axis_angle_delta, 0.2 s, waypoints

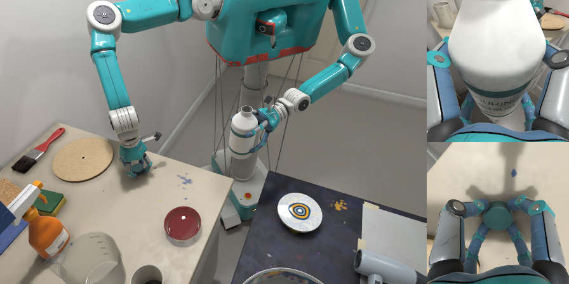R 305 -616 15, 0 0 -100, 80 -60 0, 38, tips 0 -26 124, 26 0 124, 0 26 124, -26 0 124. L 395 -277 126, 11 -96 -27, -68 -27 68, 102, tips 0 58 123, 58 0 123, 0 -58 124, -58 0 124. Camera 953 -634 760, -64 29 -72, 40 92 2

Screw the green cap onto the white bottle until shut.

right position: 0.0 0.0 0.0; gripper: 2.0; thumb: 0.0 1.8 -0.9; index: -2.4 0.0 -1.2; middle: 0.0 -2.6 -1.3; ring: 2.6 0.0 -1.3
left position: 0.0 0.0 0.1; gripper: 8.7; thumb: 0.0 -2.5 -0.1; index: -3.9 0.0 -0.4; middle: 0.0 4.0 -0.6; ring: 4.0 0.0 -0.6
